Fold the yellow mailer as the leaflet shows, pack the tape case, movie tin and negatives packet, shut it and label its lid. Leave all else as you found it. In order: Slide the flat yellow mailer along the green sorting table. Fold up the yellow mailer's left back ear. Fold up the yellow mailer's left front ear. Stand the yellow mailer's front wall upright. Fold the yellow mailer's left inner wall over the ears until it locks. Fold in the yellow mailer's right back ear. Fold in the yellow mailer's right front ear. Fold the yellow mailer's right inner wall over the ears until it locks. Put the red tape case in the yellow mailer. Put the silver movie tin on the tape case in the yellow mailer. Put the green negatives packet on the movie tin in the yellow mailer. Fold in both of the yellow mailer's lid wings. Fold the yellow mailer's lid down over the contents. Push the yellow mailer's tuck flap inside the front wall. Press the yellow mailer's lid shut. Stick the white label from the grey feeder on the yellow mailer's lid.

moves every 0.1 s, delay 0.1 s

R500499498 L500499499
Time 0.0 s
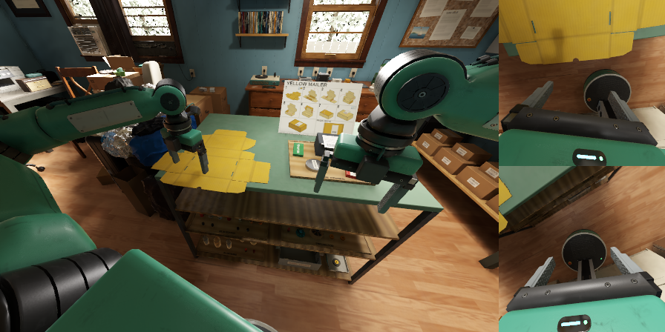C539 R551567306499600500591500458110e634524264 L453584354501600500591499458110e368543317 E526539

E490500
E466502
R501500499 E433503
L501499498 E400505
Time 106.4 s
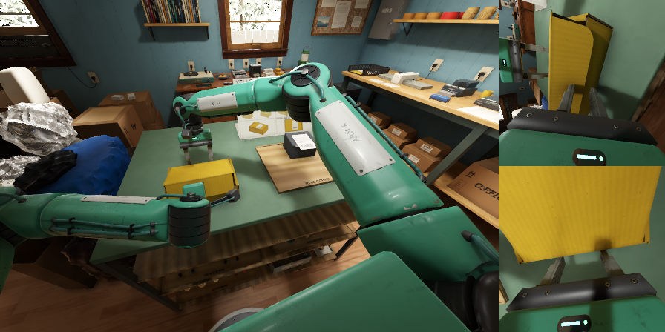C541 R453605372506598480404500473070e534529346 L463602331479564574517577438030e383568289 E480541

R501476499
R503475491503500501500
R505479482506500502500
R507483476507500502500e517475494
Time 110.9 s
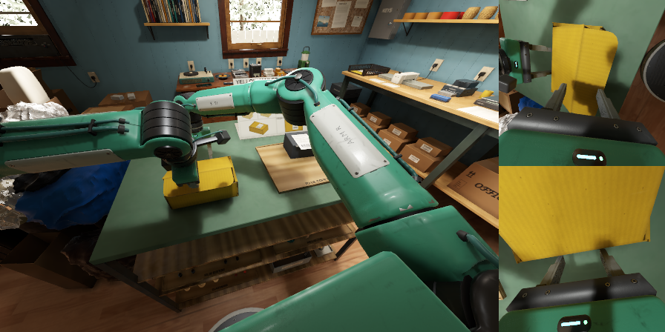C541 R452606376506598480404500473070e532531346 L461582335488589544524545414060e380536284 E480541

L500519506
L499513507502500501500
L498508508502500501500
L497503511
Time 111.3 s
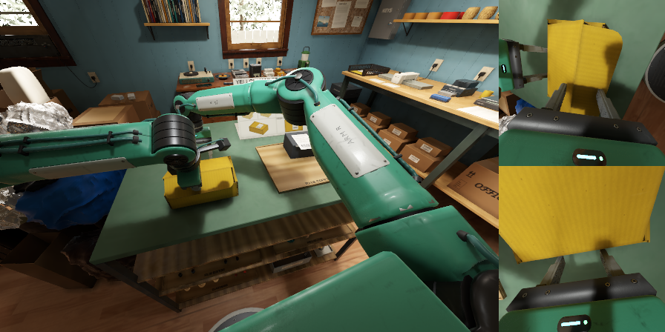C541 R452606376506598480404500473070e531531346 L460588339487589545523546414060e380540285 E480541

L497500513
L497498514498500499500
L497499513495500499500
L497501512493500498500e502501502
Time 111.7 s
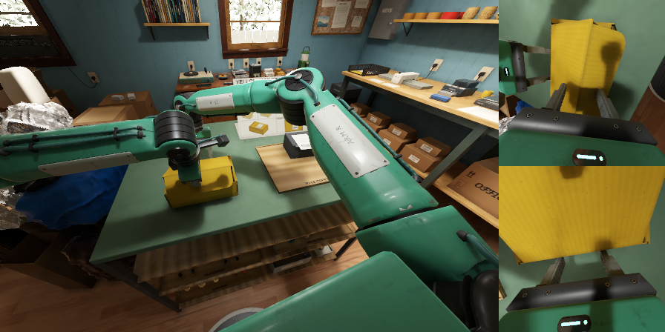C541 R452606376505598481404500473070e531531346 L459588344488590541524543413060e380541286 E480541

L498503510493500498500
L499502506496500498500
L500501502
hold
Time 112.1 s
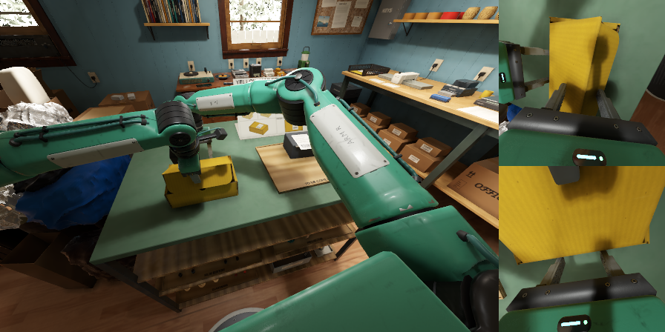C541 R452606376505598481404500473070e531531346 L458590347491593534524535410060e381541286 E480541

R501499497
L500500501
L499499502
L499499504500499501500
L499498505
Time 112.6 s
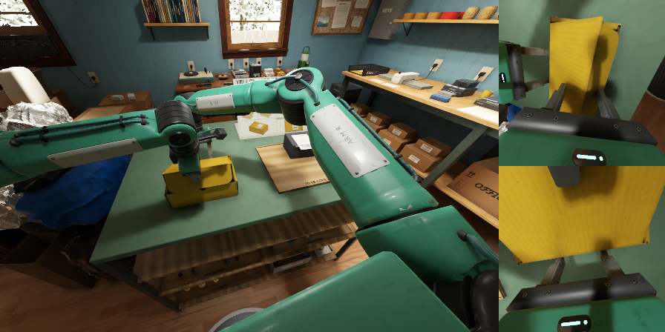C541 R452606376505598481404500474070e532531346 L458589347491593534524536410060e381541286 E480541

R501500497499499500500 L499499505
L499501503499500500500
L500505501497500499500
L500508499496500499500
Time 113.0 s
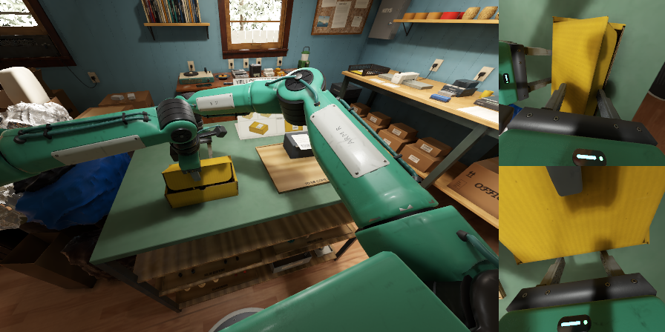C541 R452606376505598481404500473070e532531346 L458590349491594532525533409060e381542287 E480541

L501508498497500499500
L501507497
L501507497502500500500
L501507496504500501500
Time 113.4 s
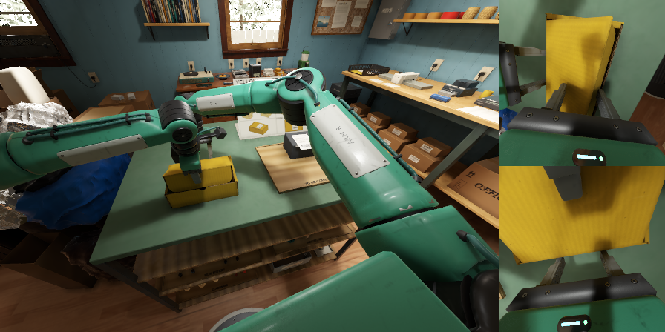C541 R452606376505598481404500473070e532531346 L458593348492596528525529408060e381544287 E480541

L501506496504500501500
L501505497501500500500
L501504497498500499500
R501499498 L501504497496500499500
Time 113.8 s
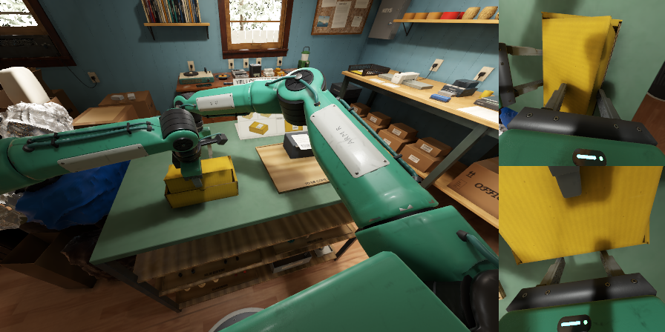C541 R452606376505598481404500473070e532531346 L458595347492595531525532409060e381545287 E480541

L501505497495500499500
hold
hold
hold
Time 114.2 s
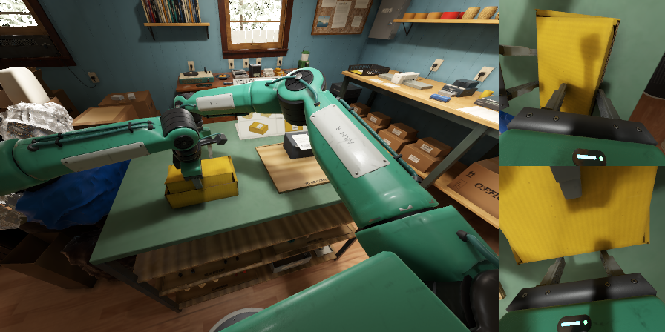C541 R452606376505598480404500473070e532531346 L458596346493596526525527407060e381546287 E480541

L501504496490500498500
L501507494480500495500
L501508495477500494500
L501508496480500495500
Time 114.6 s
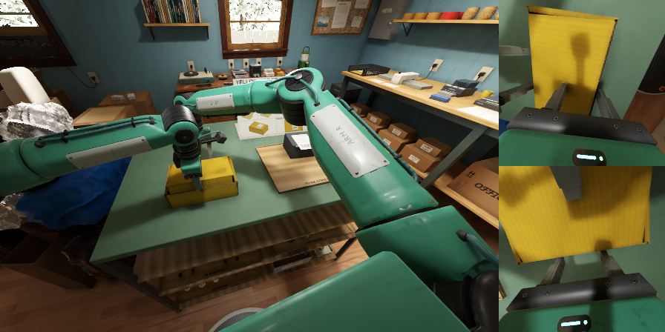C541 R452606376505598480404500473070e531531346 L458598345498600510526510404060e383549289 E480541

L501506497484500496500
L501505498489500497500
L501503498494500499500
hold
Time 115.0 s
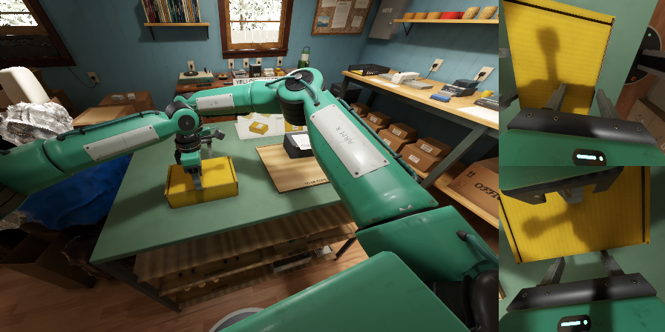C541 R452606376506598480404500473070e532531346 L459600345503599490526489404060e386552291 E480541

L501501498499500500500
hold
R501496500500500500465 L501499498499500500470e502496501
R502480504 L499487497500501500500e501491500
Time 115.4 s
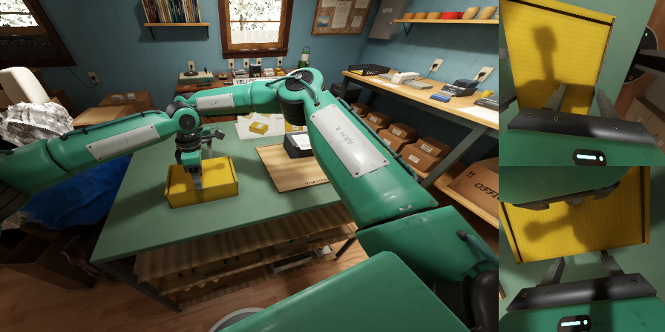C541 R452605376506598480404500473055e532531346 L459600345503599489526489404050e386551291 E480541

R505464508502500501500 L496473495502503501500e496487496
R514462504506500502500 L487466490510509503500e486481488
R526472498510500503500 L480468485517516506500
R533480495512500503500e542469496 L477473486521520507500
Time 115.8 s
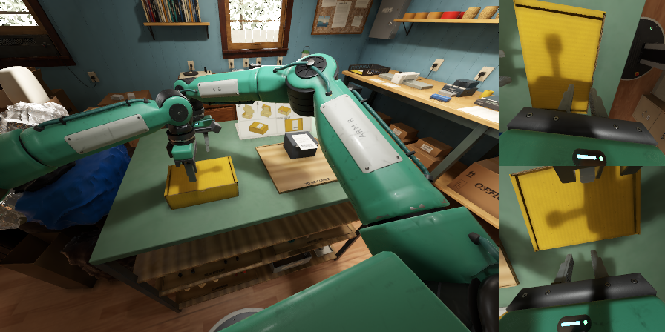C541 R458593378503599488404500473035e540522345 L454589341498600502514502401030e380544286 E480541

R537482496512498503500 L479477492520521507500
R542485499512491502500 L481481500512524505500
R547487503511484501500 L484484508503526504500
R553488506511478499500 L488487517497528504500
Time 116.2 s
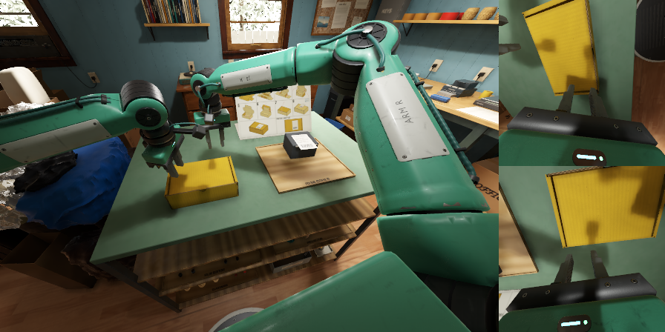C541 R475587378500600505408502462035e561511343 L445581341495597522480521404030e372540279 E480541

R556487508512474499500 L491490523495529504500
R557487508512473499500e559496487 L493493526493530504500e511498510
R557487507512473499500e560500484 L494493527493530504500
R556489506512473498500e560506482 L494494527493530504500
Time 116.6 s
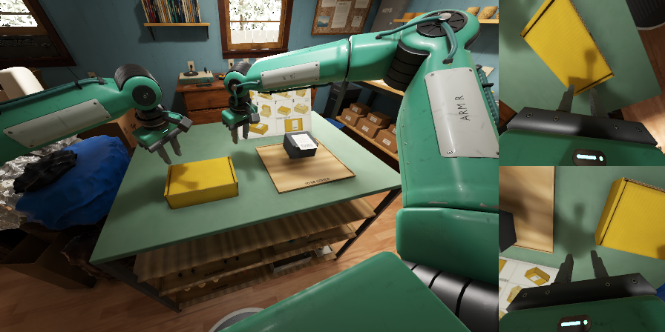C541 R498582382495598521429512431035e586509337 L441577352497599515441510420030e376539282 E480541

R555492505513474498500e561513480 L495495526494529503500
R555497503515477496500e559523481 L497497526494524501500
R555501502519479493500e560531479 L499498526494518500500
R555505500522481492500e559539476 L501500525494513499500
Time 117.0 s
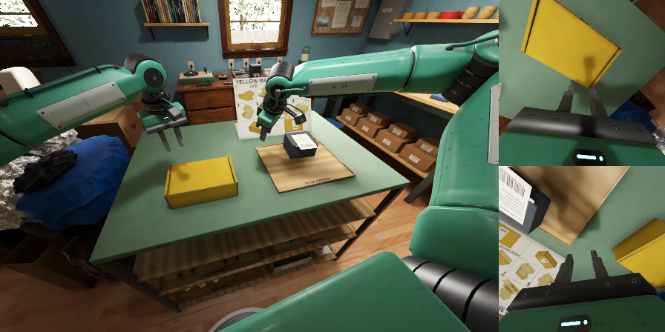C541 R521580384490591540457532415035e613517328 L440576363499600505417502445030e384539288 E480541

R554508498523482491500e559545471 L502500526494511499500
R553510496524483491500e557553465 L502500526494511498500
R552510495524483491500e555558456 L503501525495511498500
R552510495524483492500 L503502524495510498500
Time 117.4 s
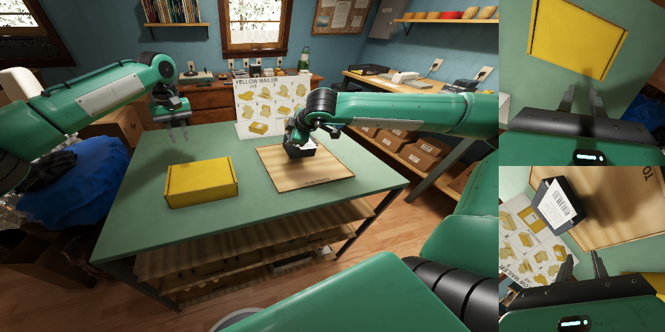C541 R543584384485575565484563424035e637539313 L440576374502600496409500459030e395540296 E480541

R551509495524483492500 L504502523494510498500
R546511496522485492500 L504502522494510499500
R538514499520487493500 L503501519496508499500
R522521506516492496500 L500500510498505499500
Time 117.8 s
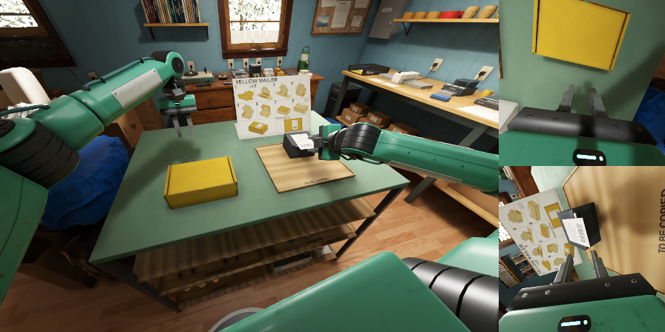C541 R561590383475553581507584447035e653562287 L442577384503599487404500472030e412540303 E480541

R507525511511497499500e502500494 L498500502
R498517509
R498506503
hold
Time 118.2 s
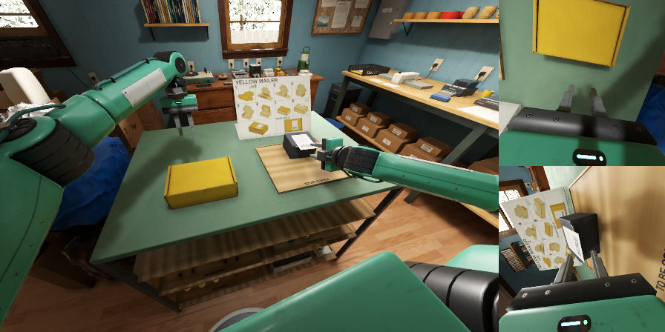C541 R564597387473545585509589455035e654563285 L442578385504599486404500473030e414540304 E480541

L501498498
hold
hold
hold
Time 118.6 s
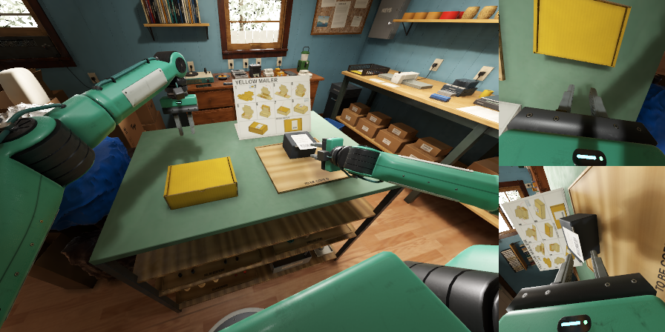C541 R564597387473545585508589455035e654563285 L442578385504599487404500473030e414540304 E480541

R499499499 L499500497
R498498499 L498500497
hold
hold
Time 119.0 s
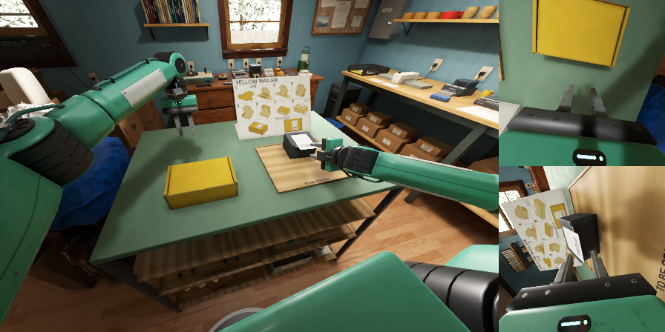C541 R563597387473545585508589455035e654563286 L442578385504599487404500473030e413540304 E480541

hold
R497503508
R494506517501499500500
R493507522
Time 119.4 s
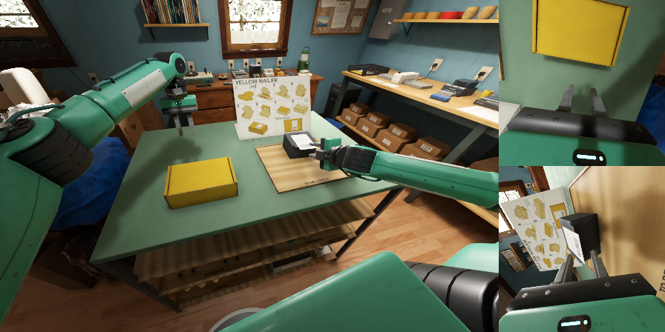C541 R562599391473545585508589456035e652561290 L441578385504599487404500473030e413540304 E480541

R495504519
R497501511
hold
hold
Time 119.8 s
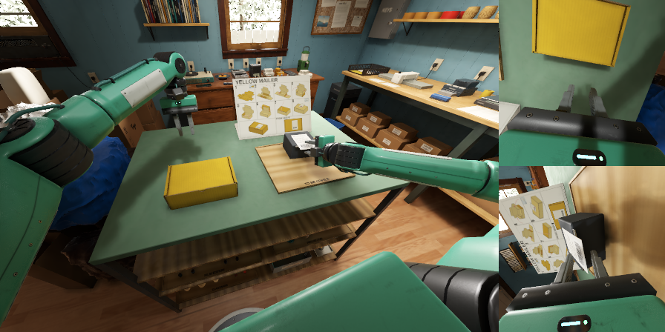C541 R561600396472545585509589456035e650558295 L442578385504599487404500473030e413540304 E480541

hold
L499499498
hold
R499498499500500500465
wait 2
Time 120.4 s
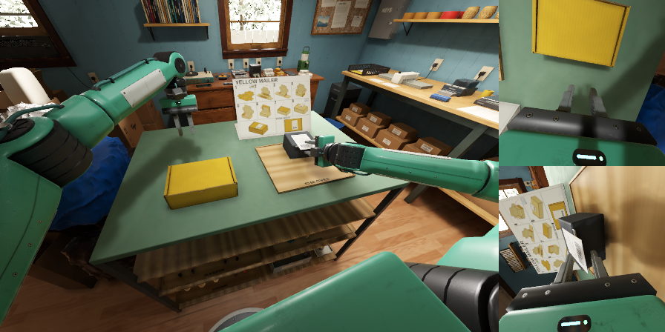C541 R561600396472545585508589456018e650558295 L441578385504599487404500473030e413540304 E480541

R500499499
hold
hold
hold
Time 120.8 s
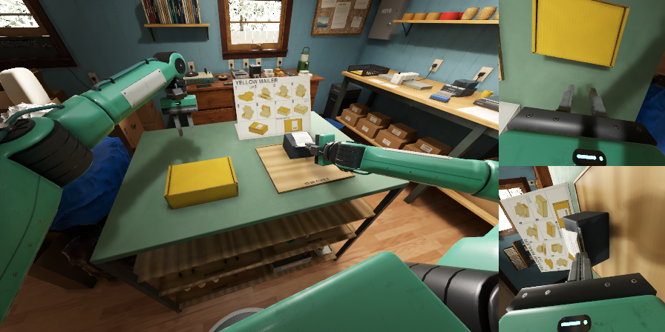C541 R561598397472542586508591459000e650558295 L442578385504599487404500473030e414541304 E480541

hold
R501502495496500499500
R502491489
R503476483
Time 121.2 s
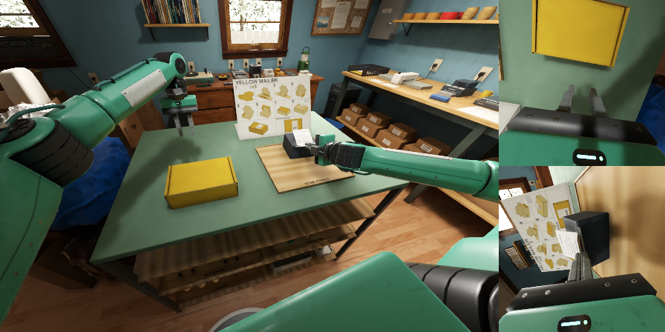C541 R561598396472543586508590458000e651559293 L442578385504599487404500473030e414541304 E480541

R503458481
R497455481
R488460481
R474473480500499500500
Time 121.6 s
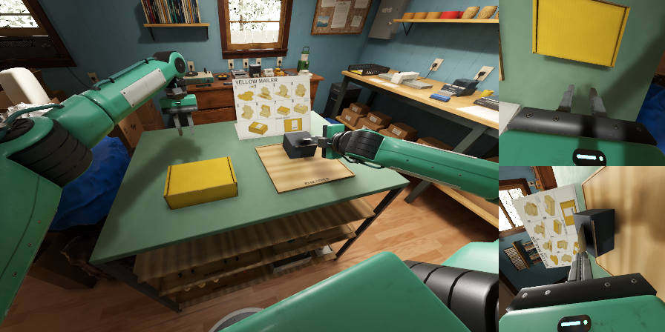C541 R561583389472545585509589456000e652560289 L441578385504599487404500473030e413540304 E480541

R458486479501499500500
R448496477501499500500
R444499476502499500500
R444500476501498501500
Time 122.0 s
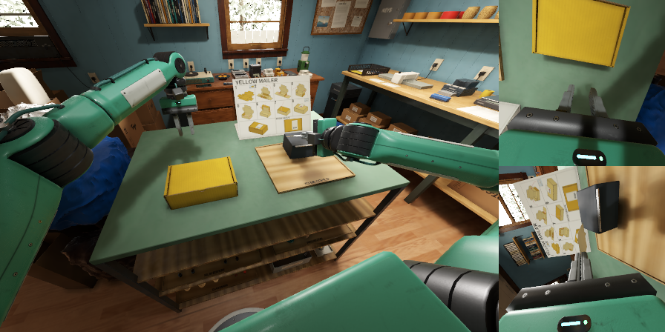C541 R544578380471544585509590457000e646552303 L441578385504599487404500473030e413540304 E480541

R444499475501498501500
R444499475e454473555
R444500476501499500500e447471554 L501499498
R444500476501498500500e439473550 L504499498
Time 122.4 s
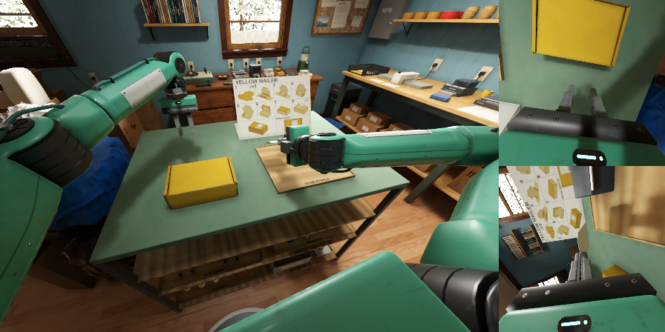C541 R521578369469543585509590458000e627540325 L442578385503599487404500473030e413540304 E480541

R444501476e434478547 L510500497499500500500
R444501476500499500500e429483543 L515500496498500500500
R444501476499498500500e426487535 L516500496497500499500
R444501476e427489529 L515500496
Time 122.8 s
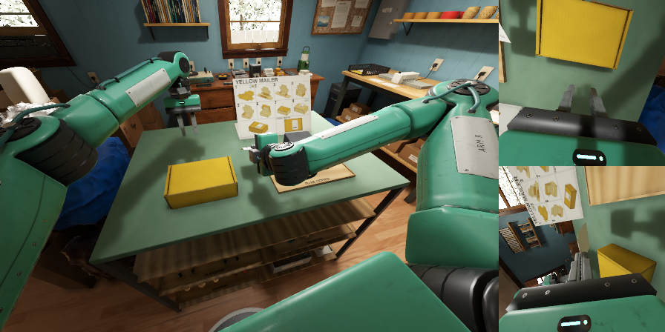C541 R498578360468542585510591459000e598532342 L446578384504599485404499473030e418540305 E480541

R445501476500498500500e426493522 L515500496498500499500
R445501476e428496517 L515500496498500499500
R447502477500498500500e431498510 L515500496498500499500
R457504484 L514505489498500500500
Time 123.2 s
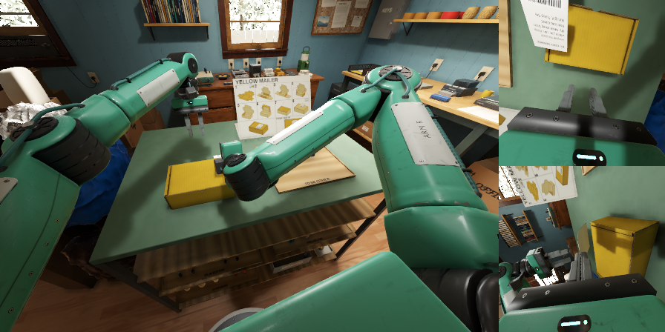C541 R476579350466542584511590459000e567529349 L453579383505598481404500473030e423541306 E480541

R473507495502499500500 L512513474
R487508502 L509516468
L505509478e478507495
R499500500501500501500
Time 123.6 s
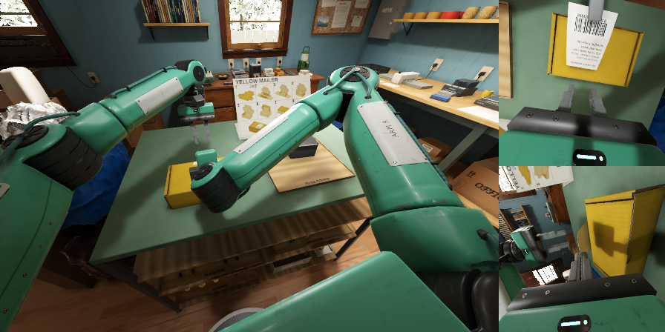C541 R466582348465541584511591460000e559531350 L458584375505598480404499473030e412545304 E480541

hold
hold
hold
hold
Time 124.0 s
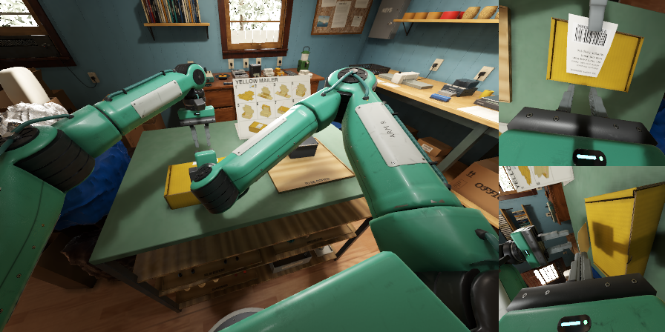C541 R465582348465540585511591461000e558531350 L458584374505598480404499473030e412544304 E480541

R501499499 L500499499
hold
hold
L500499499
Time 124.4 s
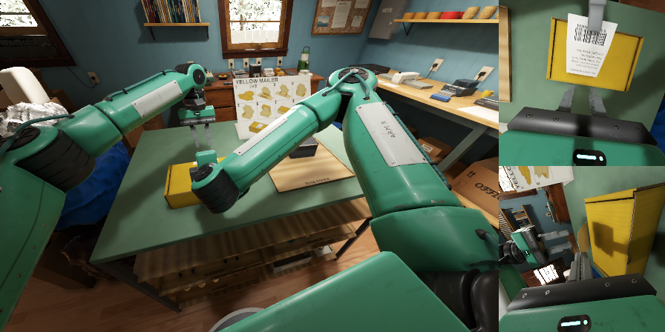C541 R466582348465540585511591461000e559531350 L458584374505598480404500473030e412544304 E480541

hold
R499500499
R496505504
R491513510500501500500
R493520505 L499505493
R498526495 L499512486
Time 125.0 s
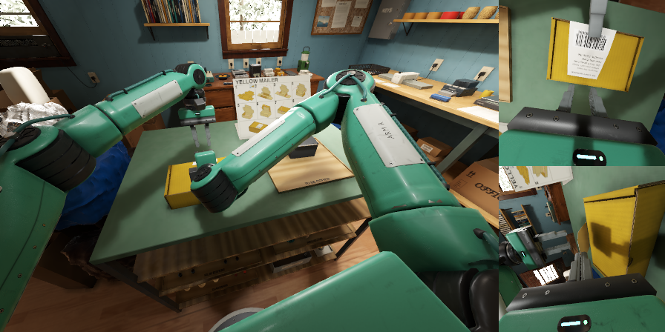C541 R463586351466540585510591461000e556535351 L458584374505598480404500473030e411545304 E480541

R502528488 L500518483
R502526489 L501521485
R502518493 L502522490
L501521494
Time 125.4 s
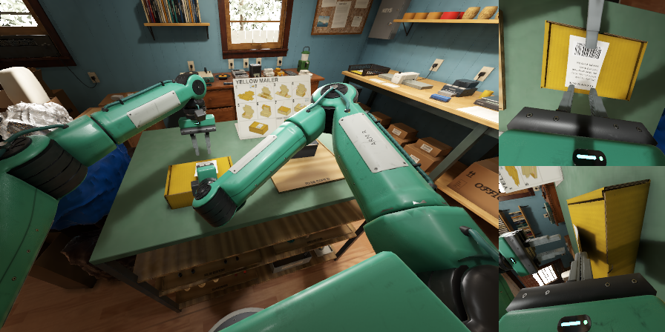C541 R464597348466540585510591461000e553542352 L459592369505598480404500473030e405551302 E480541

R500501498 L502520495
L501519495e498509500
L501513496
hold
